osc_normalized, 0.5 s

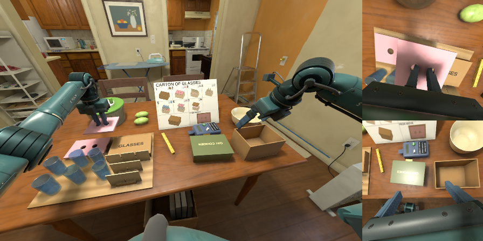R 431 -335 1009, 41 9 -91, 22 -97 1, 110. L 643 288 918, 0 0 -100, 0 -100 0, 20. Base. Head -9 36. Camera 115 -14 1274, 80 -13 -58, -16 -99 0

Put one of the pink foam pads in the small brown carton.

[0.000, 0.000, 0.000, 0.000, 0.000, 0.000, -1.00, 0.000, 0.000, 0.000, 0.000, 0.000, 0.000, 0.68, 0.061, -0.509, 0.000, 0.000, 0.000]
